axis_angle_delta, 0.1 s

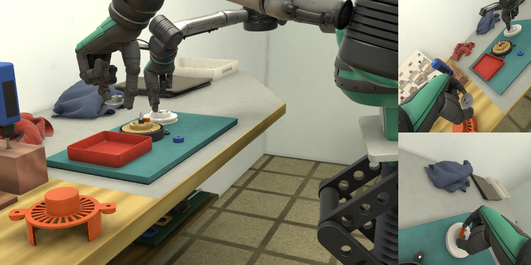R 579 -119 62, 2 -3 -100, 49 -87 3, 15, tips 15 26 125, 15 68 126, 6 43 72, -10 40 64, -22 39 58. L 479 325 178, 0 1 -100, -90 43 1, 21, tips 15 -21 124, 15 -71 125, 6 -43 71, -10 -41 63, -21 -40 57. Base. Camera 170 1009 339, 24 -93 -28, -97 -24 -2

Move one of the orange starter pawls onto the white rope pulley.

right position: 0.0 0.0 -0.5; gripper: 1.1; thumb: 0.0 0.3 0.0; index: 0.0 -0.3 -0.1; middle: 0.0 0.0 0.0; ring: 0.0 0.0 0.0; little: 0.0 0.0 0.1
left position: 0.0 0.0 0.0; gripper: 0.6; thumb: 0.0 -0.3 -0.1; index: 0.0 0.3 -0.1; middle: 0.0 0.0 0.0; ring: 0.0 0.0 0.0; little: 0.1 0.0 0.0
base: 0.0 0.0 0.0
